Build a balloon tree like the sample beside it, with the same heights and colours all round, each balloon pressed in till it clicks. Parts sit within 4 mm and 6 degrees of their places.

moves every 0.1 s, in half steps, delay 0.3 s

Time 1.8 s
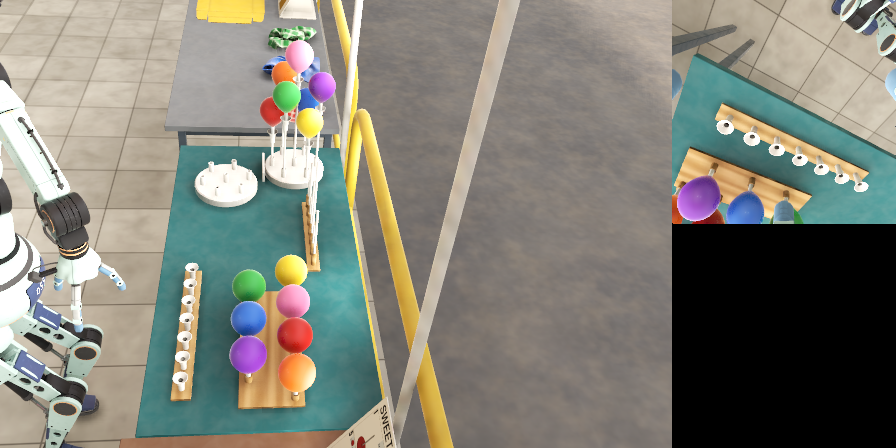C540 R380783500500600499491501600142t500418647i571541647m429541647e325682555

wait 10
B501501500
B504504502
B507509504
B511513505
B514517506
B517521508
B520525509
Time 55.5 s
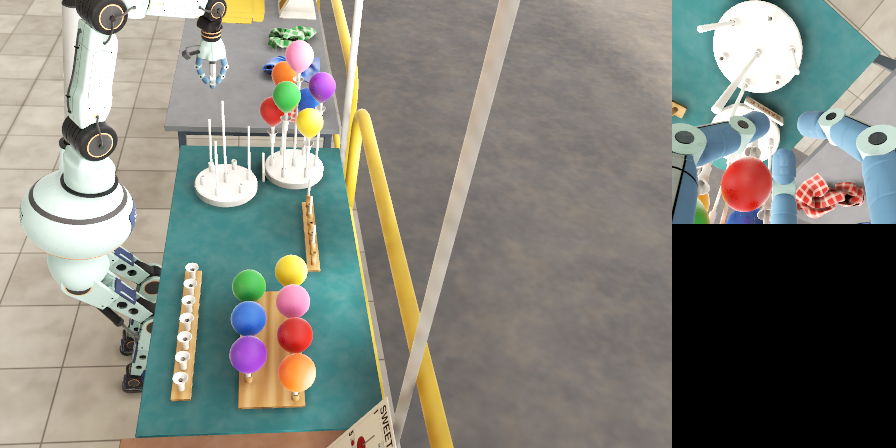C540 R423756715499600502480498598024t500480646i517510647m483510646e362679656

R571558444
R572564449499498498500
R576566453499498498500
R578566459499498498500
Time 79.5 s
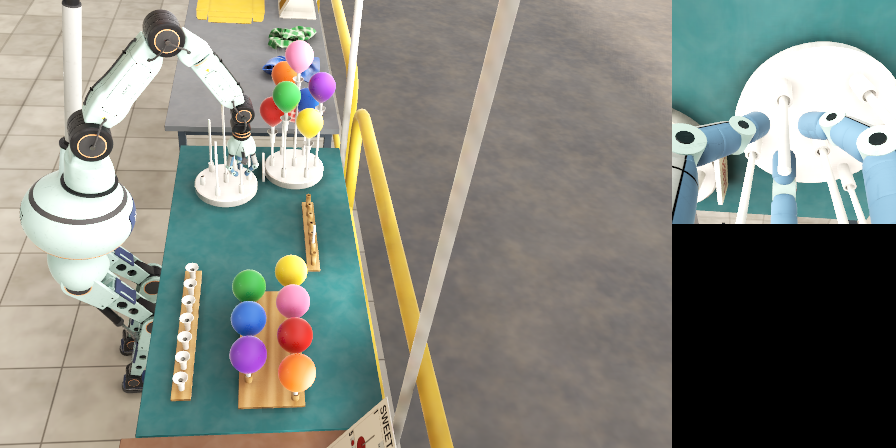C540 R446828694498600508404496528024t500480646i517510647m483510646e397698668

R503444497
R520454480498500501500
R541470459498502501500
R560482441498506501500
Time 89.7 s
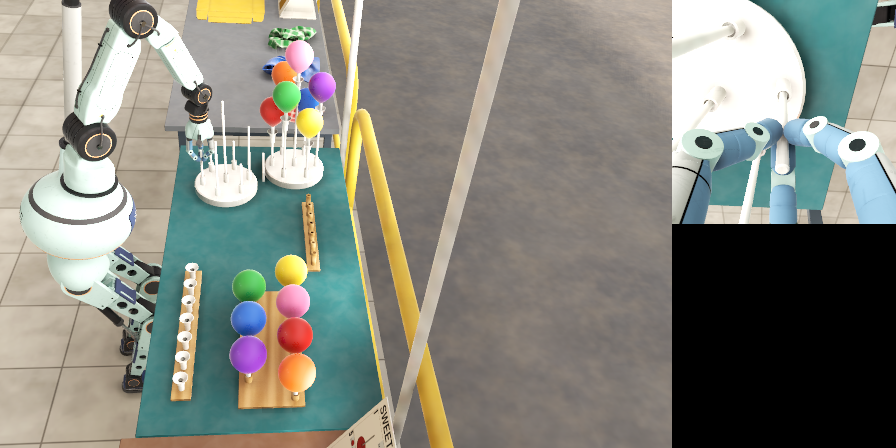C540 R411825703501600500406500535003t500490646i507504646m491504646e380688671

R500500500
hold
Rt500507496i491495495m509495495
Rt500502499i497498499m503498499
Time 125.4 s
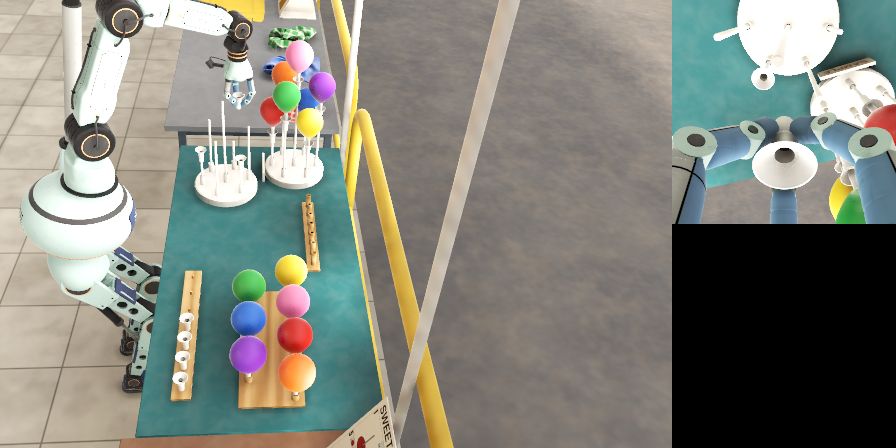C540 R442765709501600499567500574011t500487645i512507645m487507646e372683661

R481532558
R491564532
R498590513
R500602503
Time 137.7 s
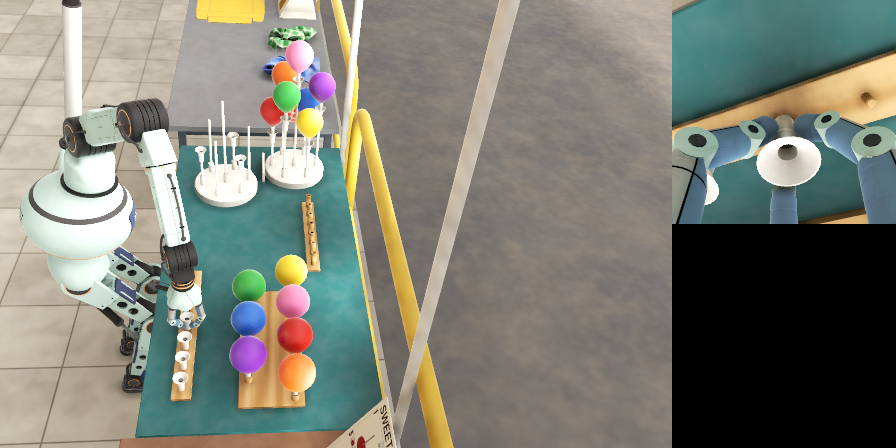C540 R425850543500600499570501571012t500488645i513508645m488507646e398720591

R500462500i488493494
R501452507
R503452519
R508454546
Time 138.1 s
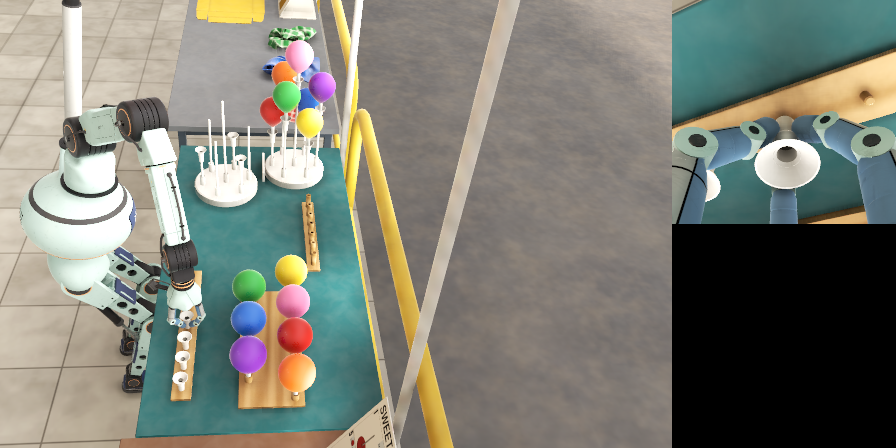C540 R425847543500600499570501571011t500488645i513507645m488507645e397717593

R512456572
R513456589
R515456598
R515458600
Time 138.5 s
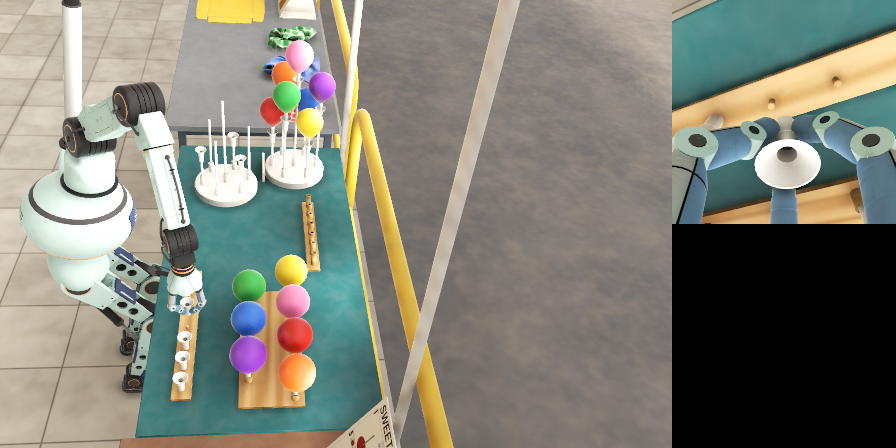C540 R426837550501600498570501571011t500488645i513507645m488507645e395708602

R514460599
R514462599
R515462600
R516462602
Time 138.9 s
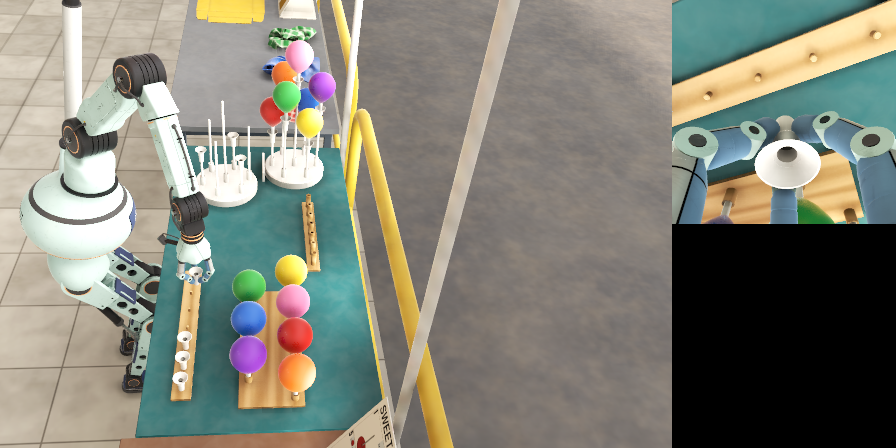C540 R429828572501600498570501571011t500488645i513507645m488507645e392697617

R515462600
R516462602
R516462602
R515464600
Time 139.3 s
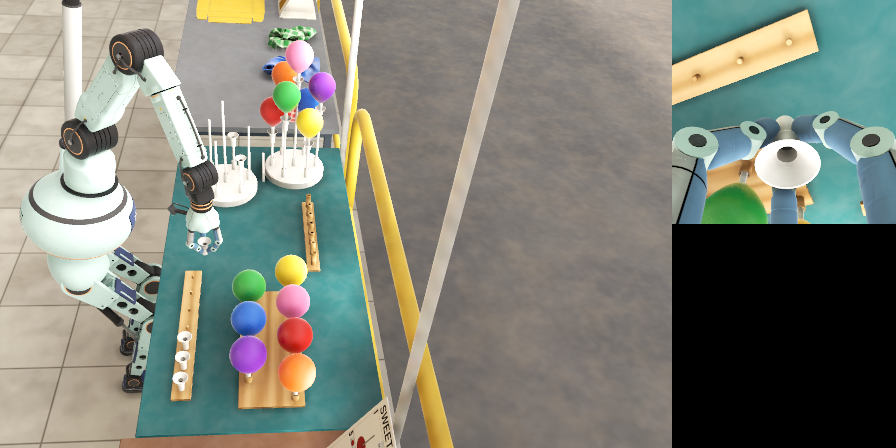C540 R432819594501600498570501571011t500488645i513507645m488507645e387690632

R515464600503502500500
R517464599
R518464601
R518464601
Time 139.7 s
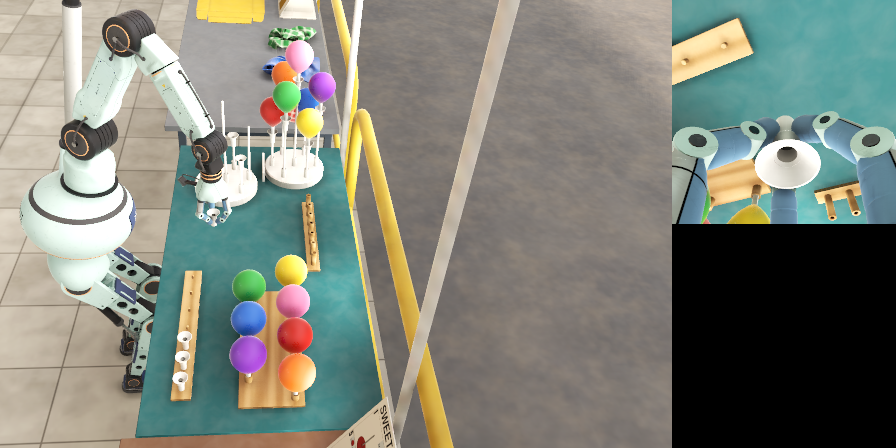C540 R436811616501600498570501571011t500488645i513507645m488507645e380685643

R516464602
R515466600m511493494
R516466602
R518464603
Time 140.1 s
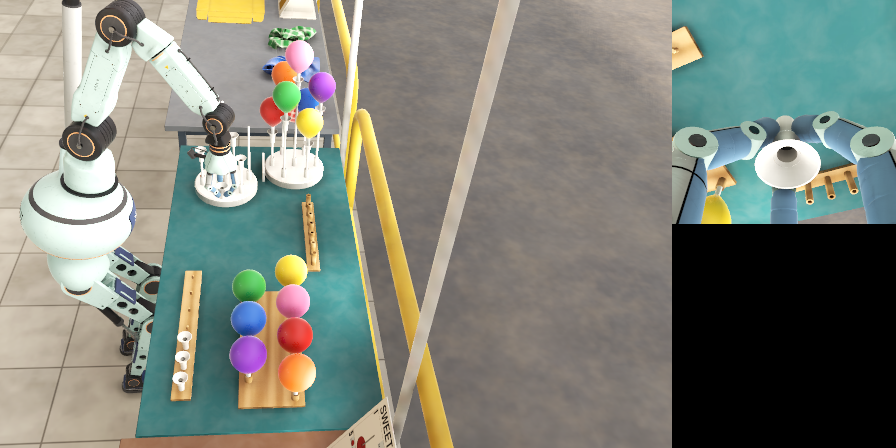C540 R439803639501600498571500570011t500488645i513507645m488507645e374682649

R518466603
R516468602
R516468602
R518468603
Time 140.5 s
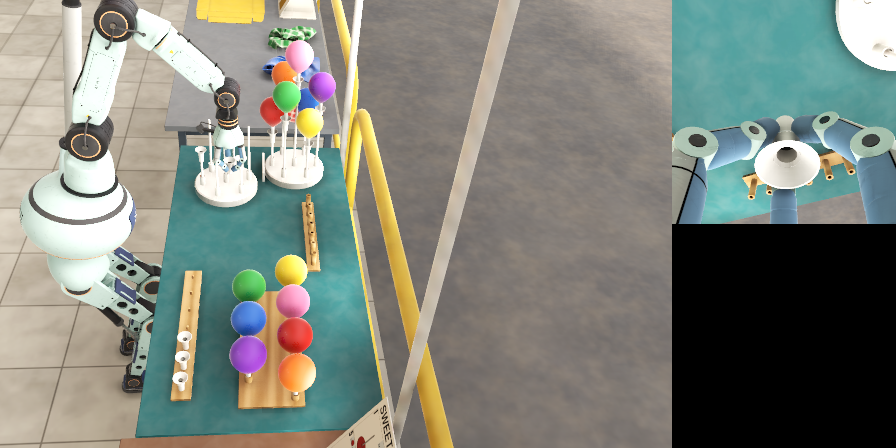C540 R442795662501600499571500570011t500488645i513507645m488507645e372682653

R519470605
R516472602503500500500
R516474602
R515480598
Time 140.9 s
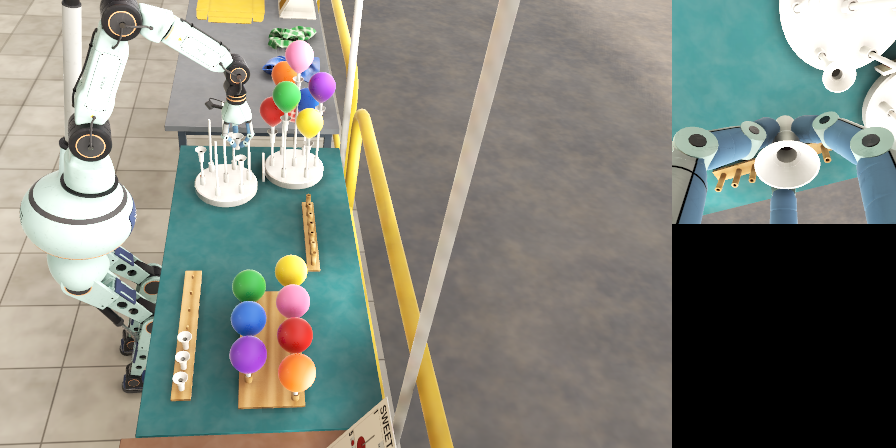C540 R446788685501600499571500570011t500488645i513507645m488507645e375684659

R513488586
R510500560
R506508540t500509496i489492493m512493493
R503508519
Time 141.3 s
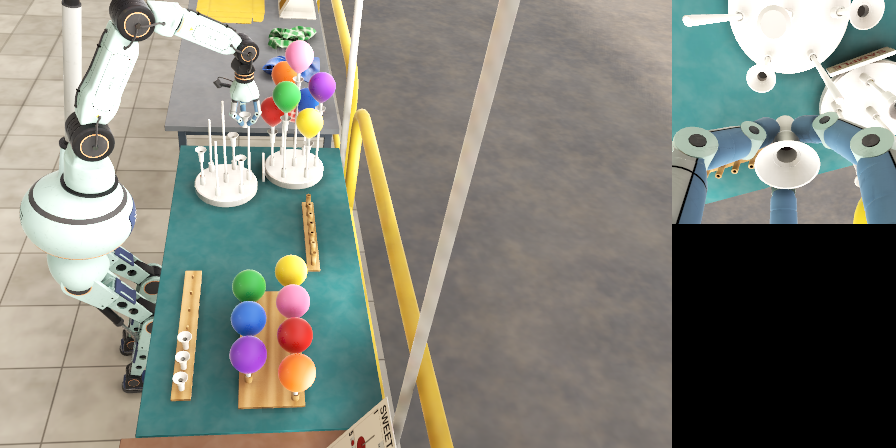C540 R449783706501600500571500570011t500488645i513507645m488507645e381687666

hold
hold
hold
R500510500
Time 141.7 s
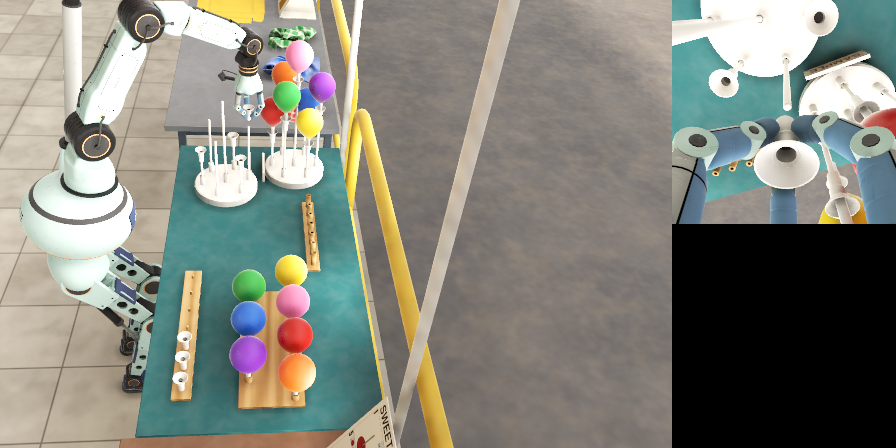C540 R450784714501600500571499570011t500488646i513507645m488506645e383689669

R500522500
R500526500
R500524500
R500520500
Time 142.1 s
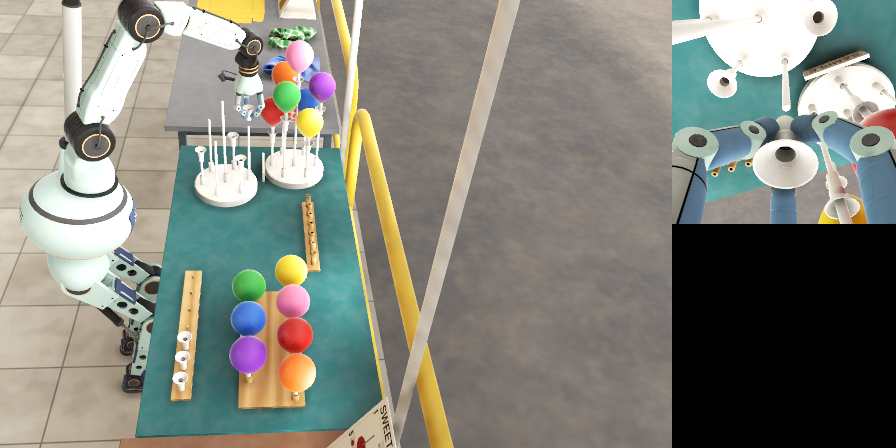C540 R450785714501600500571499570011t500488646i513507645m488506645e384690669

R500516500
R500512500
R500512500
R500508500
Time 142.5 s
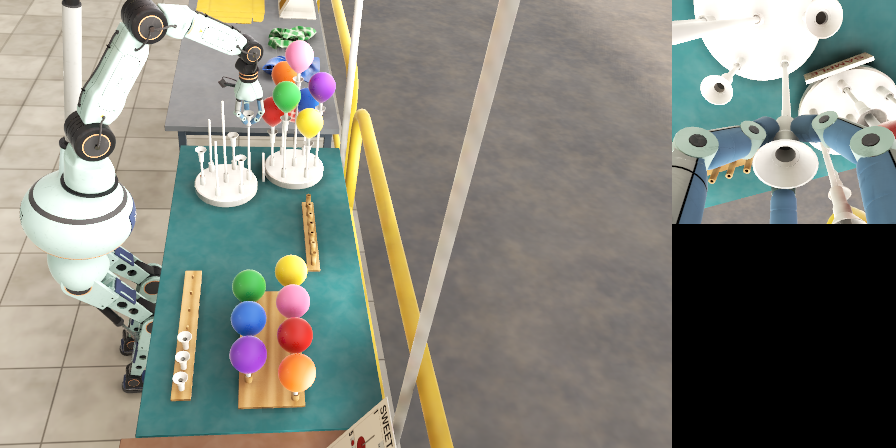C540 R450790714501600500571499570011t500488646i513507645m488506645e385691670

hold
hold
R498512501
R498524501
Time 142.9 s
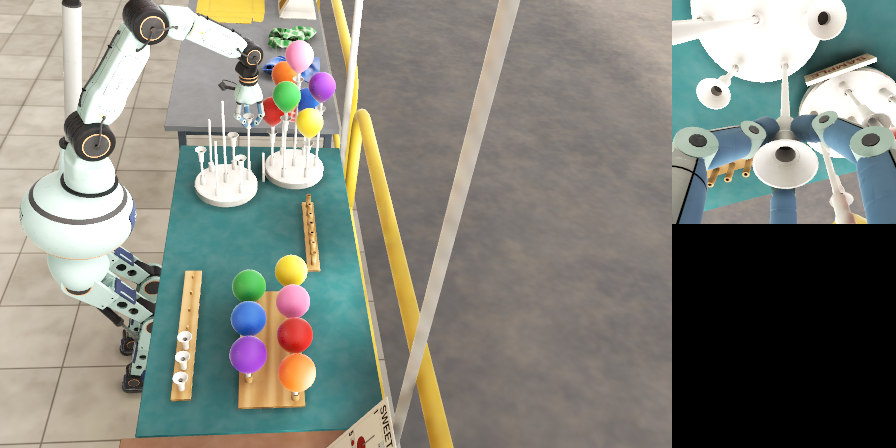C540 R450792714501600500571499570011t500488646i513507645m488506645e385691670

R500518500t500510495i489494494m511493494
hold
hold
hold
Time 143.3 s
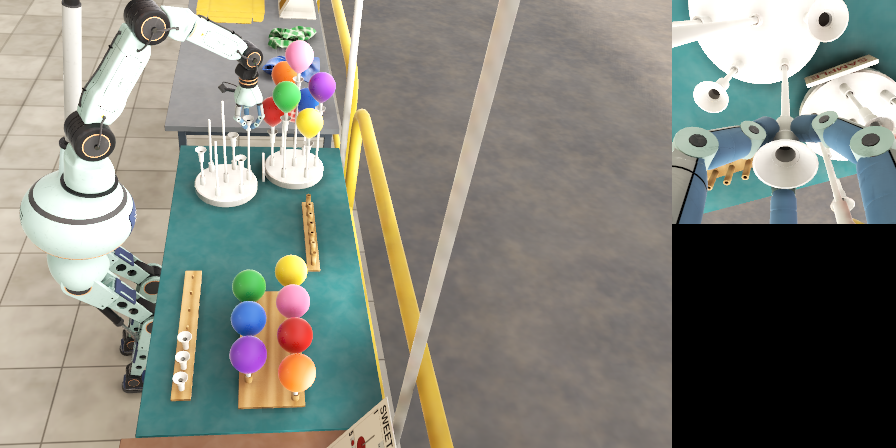C540 R450795714501600500571499570011t500488646i513507645m488506645e386692671

Rt500505498i494496497m506496497
Rt500499500i500499500m501500500
Rt500498500i502501500m498501500
Rt500496500i504502500m496502500
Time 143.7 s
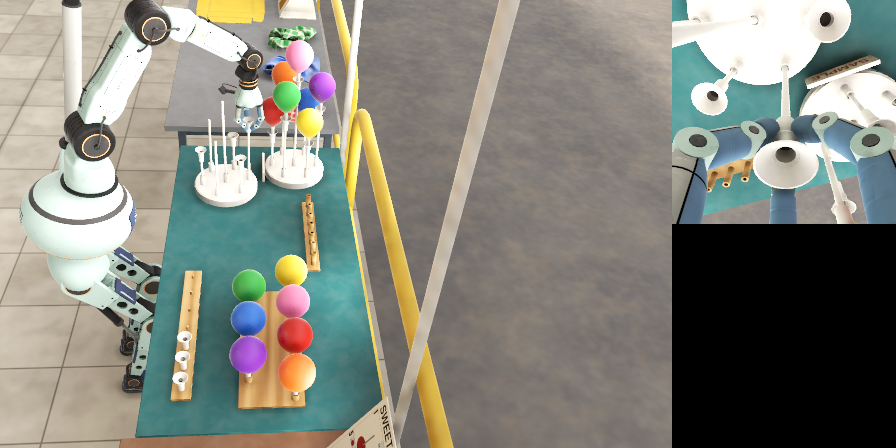C540 R450795714501600500571499570011t500488646i513507645m488506645e386692671

Rt500489500i509506500m491506500
Rt500476500i521512500m480512500
Ri517510501m482511501
hold
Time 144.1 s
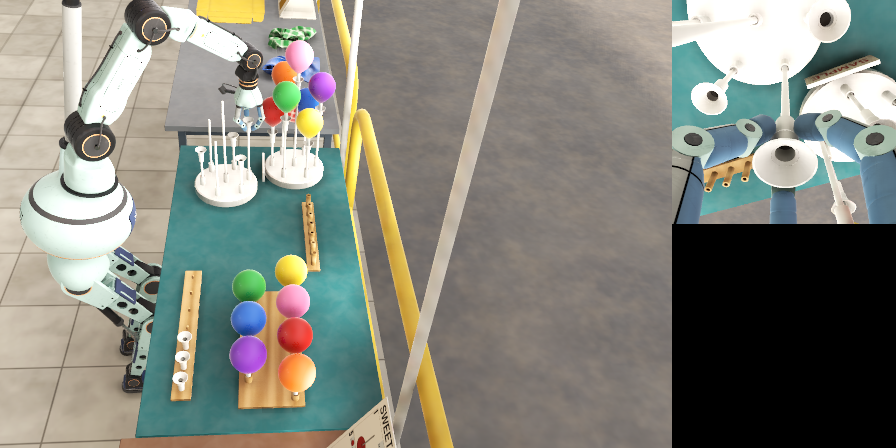C540 R450795714501600500571499570021t500482646i517509645m484509646e386692671

Rt500496500
hold
hold
hold
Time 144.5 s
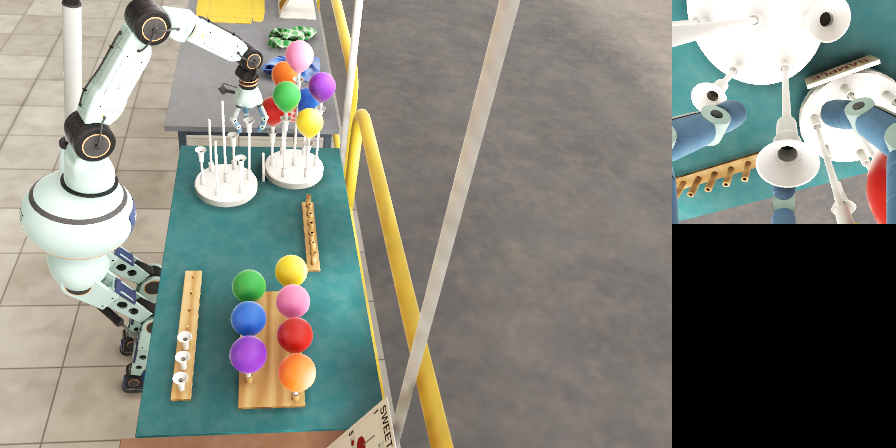C540 R450795714501600500571499570061t500461646i533519646m467519647e386692671

R500482500
R500460500t500504500i496498500m504498500
R499444498
R498440494t500504500m504498500
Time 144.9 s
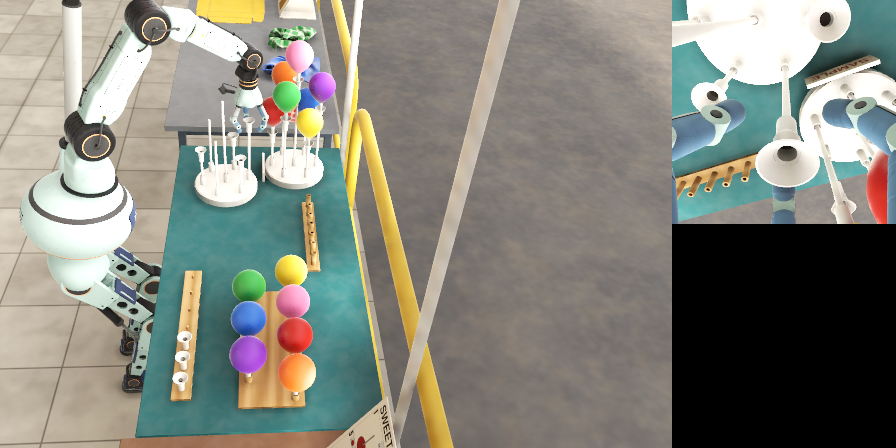C540 R450794714501600500571499570061t500461646i533519646m466519647e386691671

R496446474t500501500i499500500m501499500
R494460450t500502500i498499500m503498499
R490476424t500502500m502499500
R487494405i498498500m503498500
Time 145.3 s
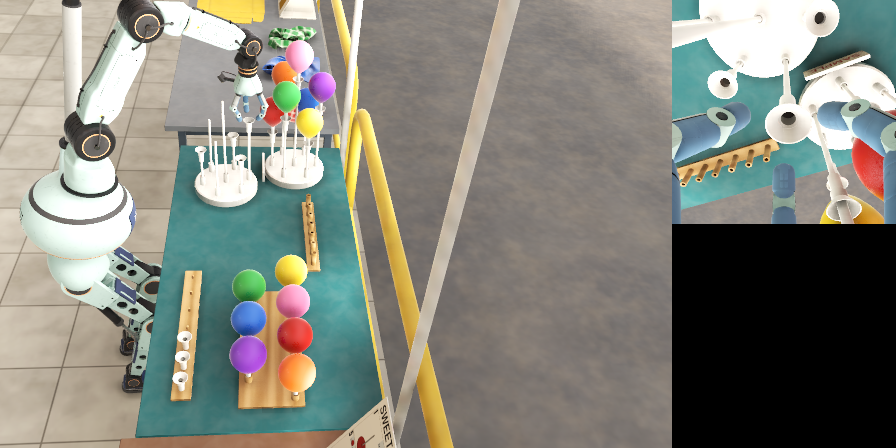C540 R450782712501600500571499570053t500466646i530517646m470517647e381688667

R488506397i499499500m501500500
R487514395t500501500i498499500m502499500
R487520395497498500500t500499500i500501500m500500501
R488522397t500501500i498499500m503498500
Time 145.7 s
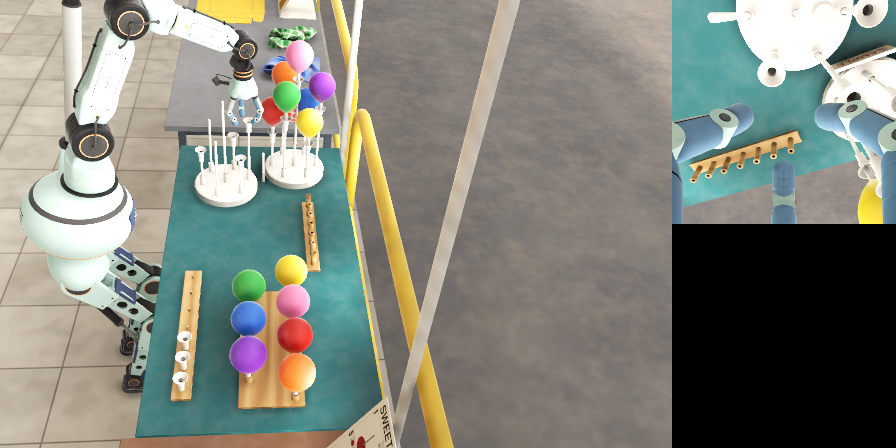C540 R447779692501600501571499570048t500468646i528516646m472516646e374683659

R486526398i500500501m499500500
R487528395t500501501
R488530397498498501500i501500500
R486530398
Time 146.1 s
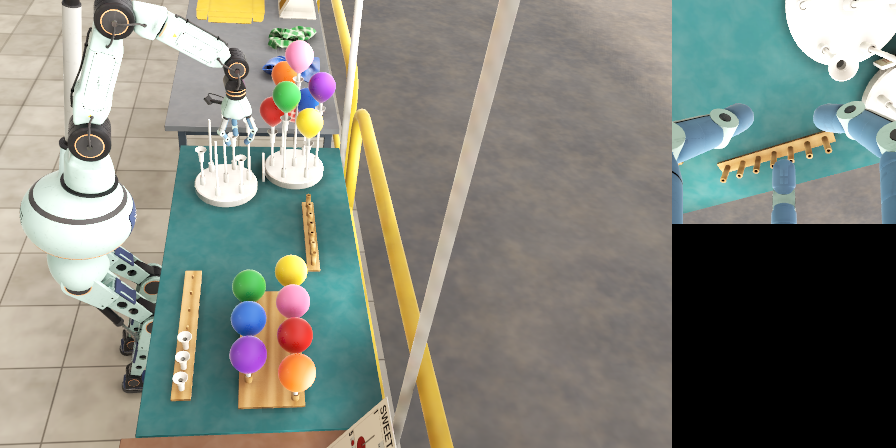C540 R444784669501600500570499571046t500468646i527516646m474515647e369681653

R488530400
R486532398
R488534400
R489534398499498498500
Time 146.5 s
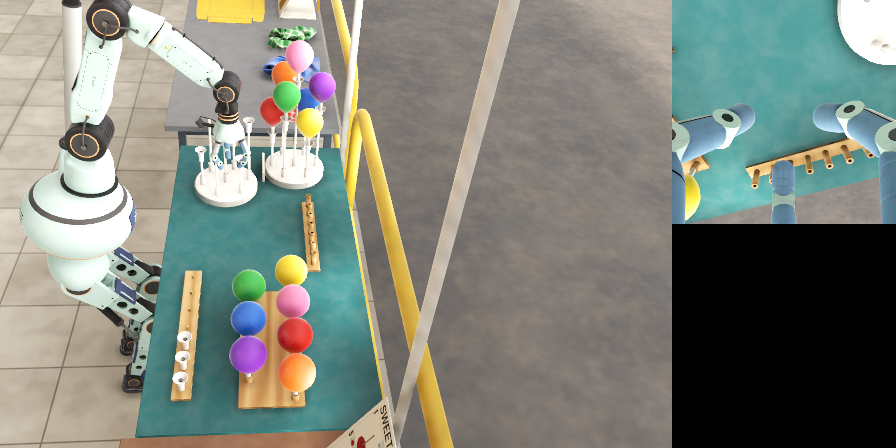C540 R442791646501600500570499572048t500468647i528516646m472516647e369681650

R488534400
R486536401
R488536400
R488536400
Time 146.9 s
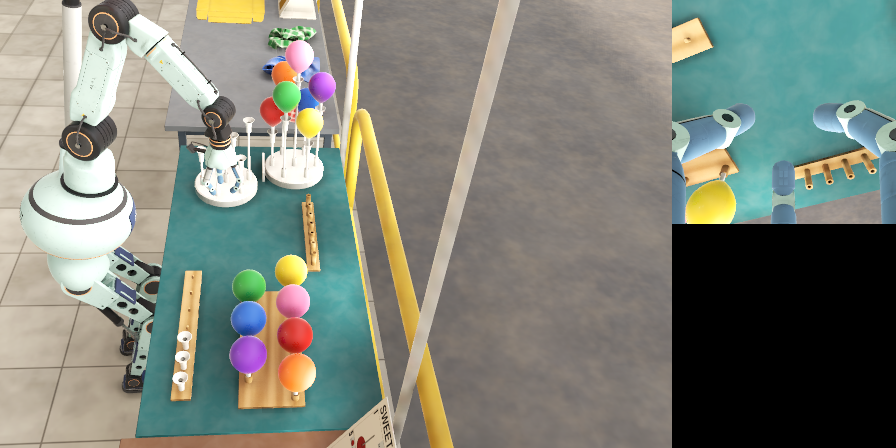C540 R439798624501600501569499572048t500468647i528516646m472516647e373682646

R489538398497498500500
R489538401
R489538401
R489538401
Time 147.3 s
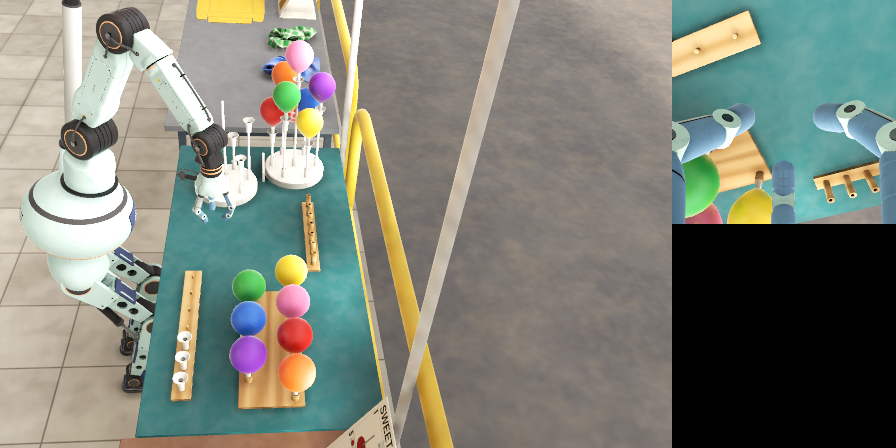C540 R436807602501600500569499573048t500468647i528516646m472516647e381686637

R488538400
R489538401
R489538401498498501500
R489538401
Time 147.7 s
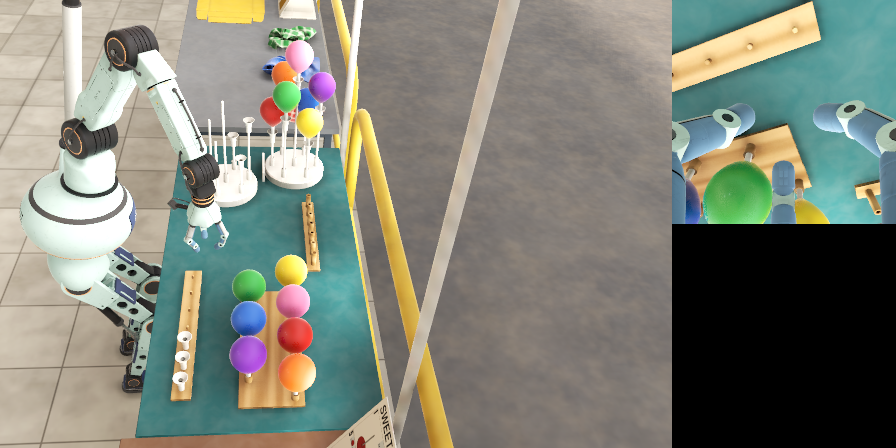C540 R433815579501600500568499573048t500468647i528516646m472516647e388692624

R488540400
R488540400
R487538403
R489538404
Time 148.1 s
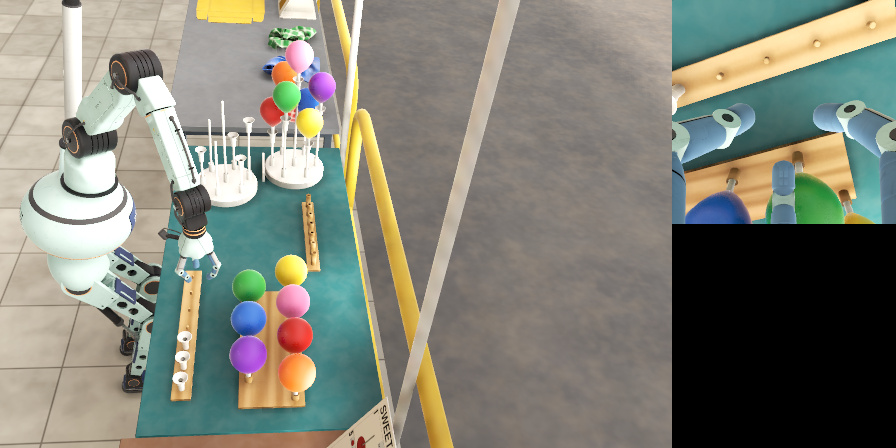C540 R430823557500600500568500574048t500468647i528516646m472516647e392701608

R490536408497498500500
R489532420
R492524441
R494516460499500498500
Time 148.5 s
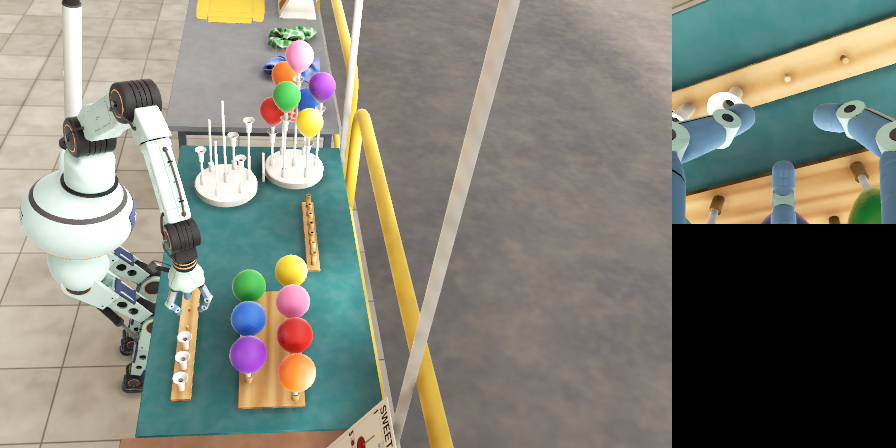C540 R427832536500600500567500574048t500468647i528516646m472516647e394713593

R499508480
hold
hold
hold
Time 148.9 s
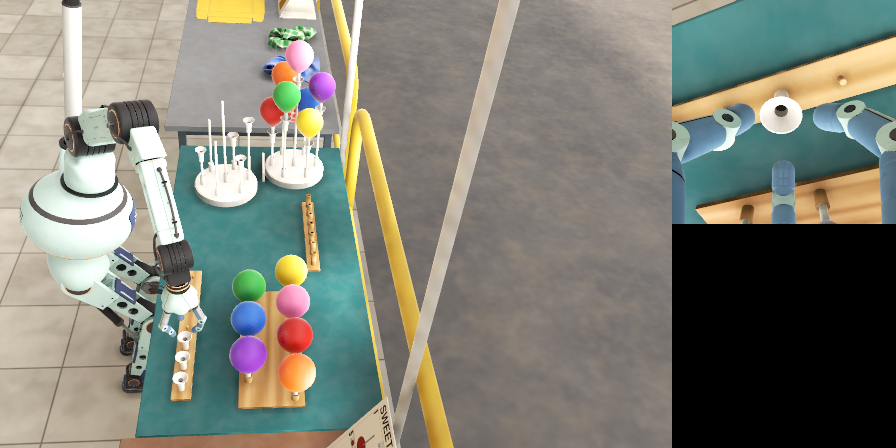C540 R426835526500600500567500574048t500468647i528516646m472516647e393719587

R501518502
R503538503
R501552502
R502556499t500506499i496498500m504498500
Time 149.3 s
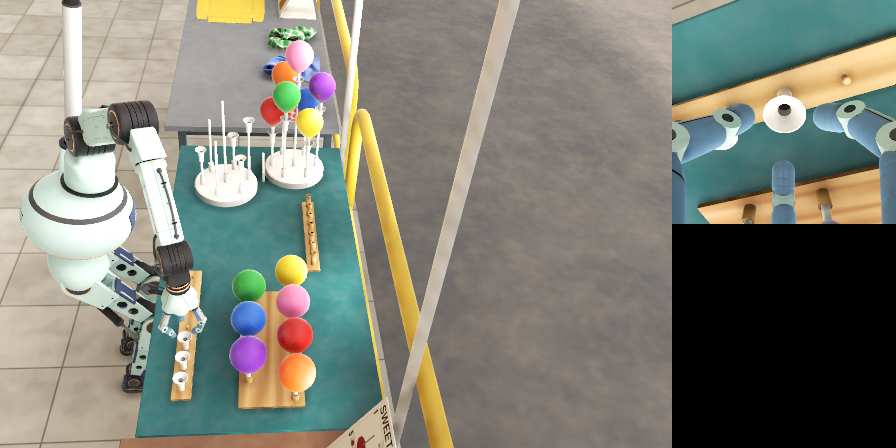C540 R426837526501600499567500574048t500468647i528516646m472516647e394720587

R500548500
R500532500t500506500i496498500m504498500
R500516500t500505500i496498500m504498500
Rt500504500i496498500m504498500
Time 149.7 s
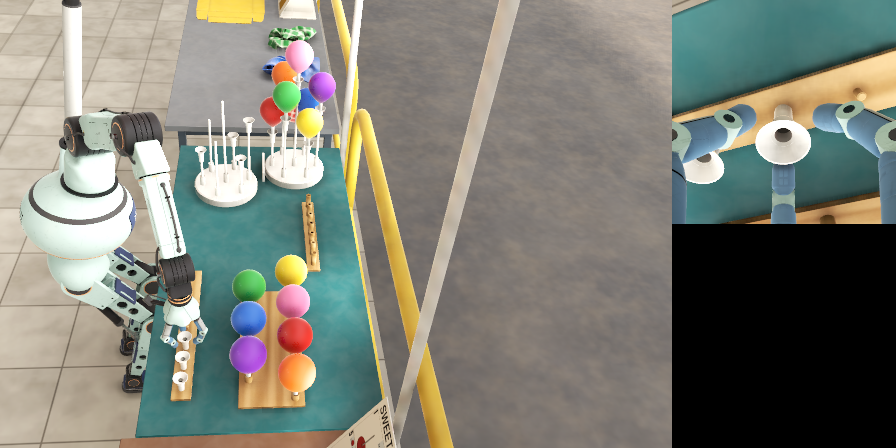C540 R426848527500600499567500574042t500473646i525515646m474514647e396727584

R500500500t500505500i496498500m504498500
Rt500505500i496498500m504498500
Rt500505500i496498500m504498500
Rt500505500i496498500m504498500
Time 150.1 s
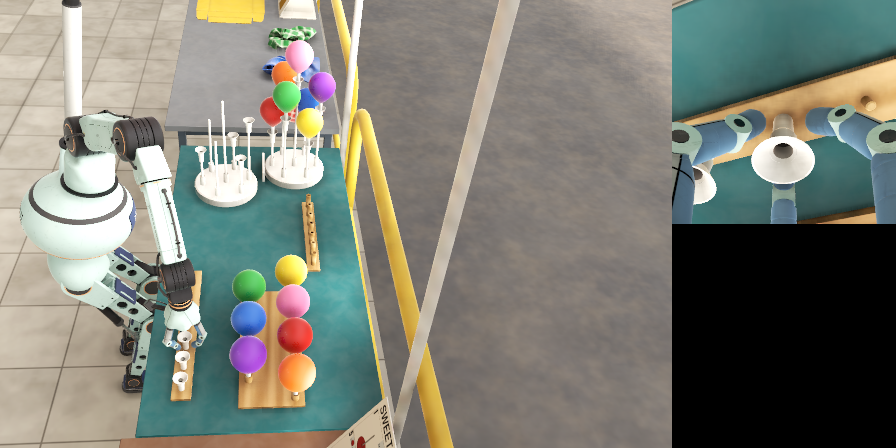C540 R426850527501600499567500574031t500478646i521512646m479512647e396728583

Rt500505500i496498500m504498500
Rt500505500i496497500m504497500
Rt500505500i496497500m504497500
Rt500505500i496497500m505497500
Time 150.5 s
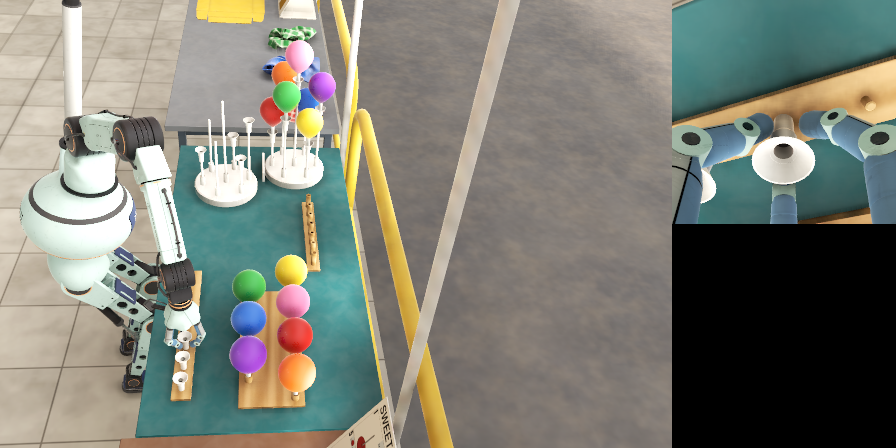C540 R426850527501600499567500574021t500484647i517510647m483510647e396728583

Rt500502499i497499499m503499499
Rt500506496i492496495m508496495
Rt500510494i486492492m514492492
Rt500511494i485491491m515492491
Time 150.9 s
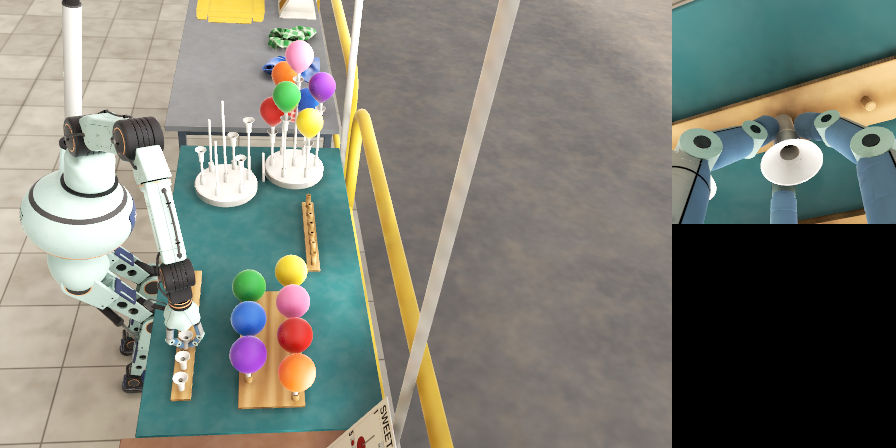C540 R426850527501600499567500574015t500488647i515508647m485508648e396728583

Ri487492492
Ri488493493
R501496502i488494493m513493493
R501480502
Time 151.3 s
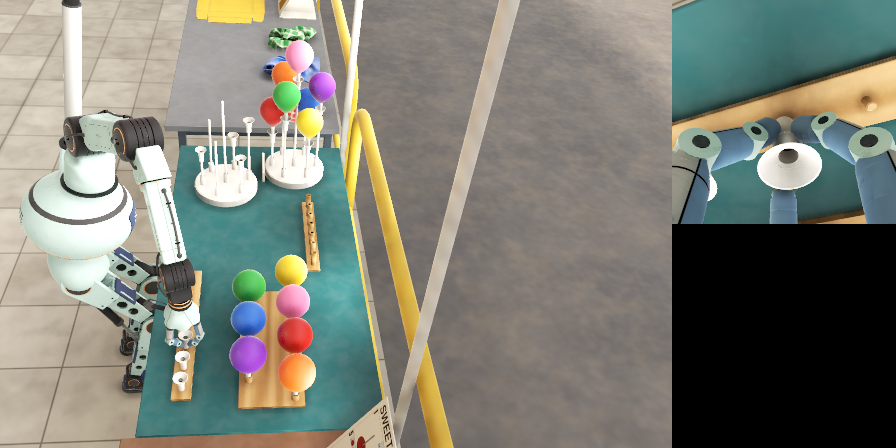C540 R426850526501600499567500574011t500489646i512507645m487507646e396728583

R500462503
R499452508
R500450518
R499452545
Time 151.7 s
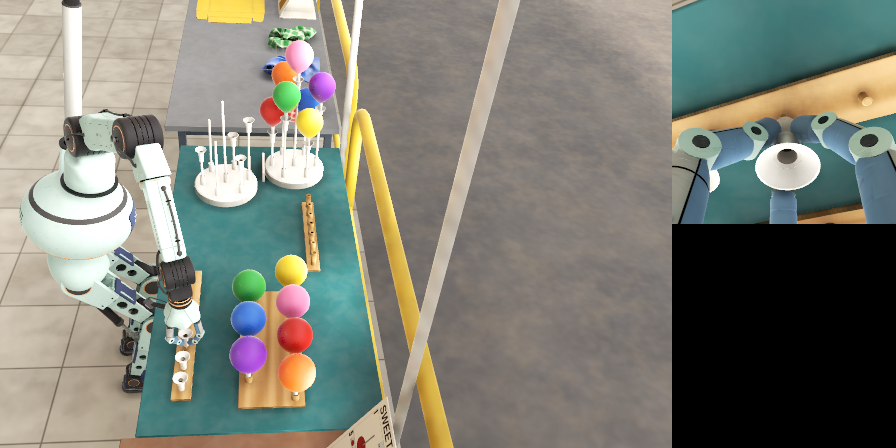C540 R426846527501600499567500574011t500489646i512507645m487507646e396725584

R500454574500498500500
R500454592
R500454598501498502500
R498456599501496502500
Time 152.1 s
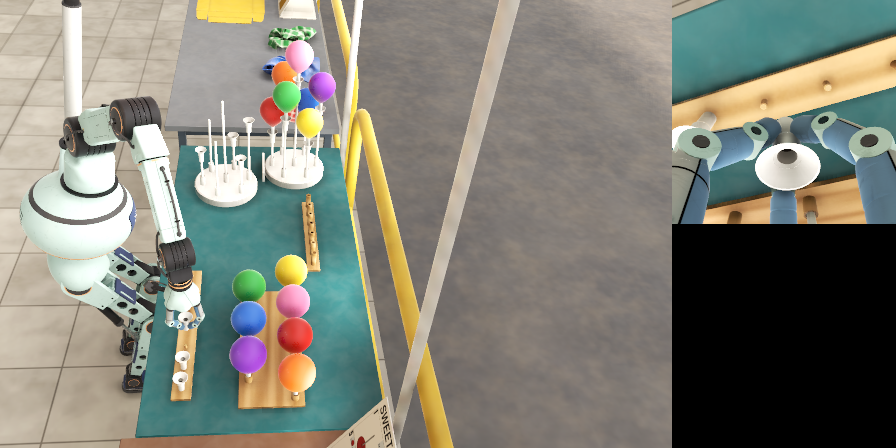C540 R426835536501600499567500575011t500489646i512507645m487507646e394714593

R498458599
R501458602501498502500
R501460602501496502500
R500460601
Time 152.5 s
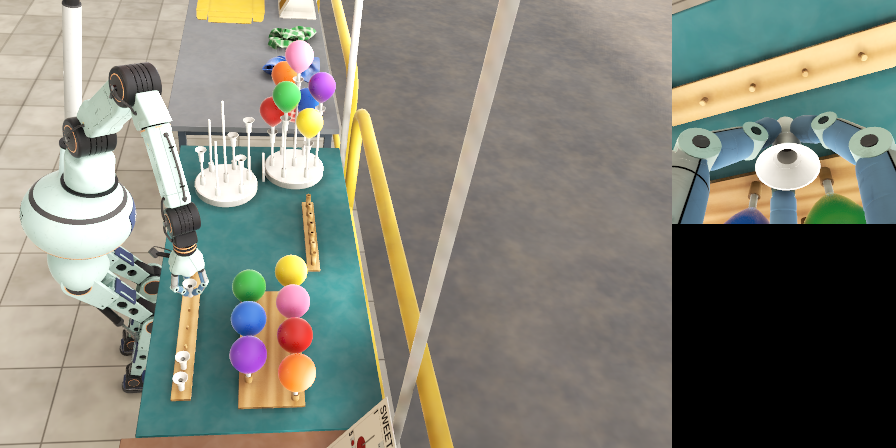C540 R426826558501600498565501576011t500489646i512507645m487507646e391700609

R499460603503496500500
R499460603
R501460602501496502500
R501460602
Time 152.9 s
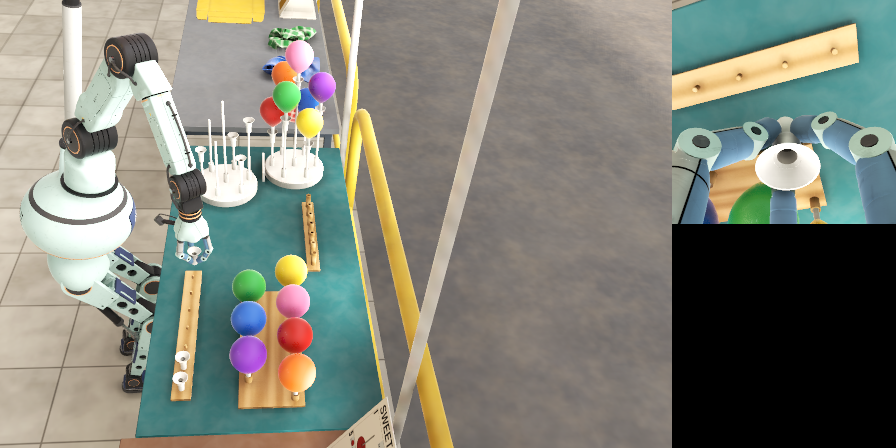C540 R426817581501600498563501578011t500489646i512507645m487507646e385690625

R501462605503496500500
R501462602
R501462602503496500500
R501462605
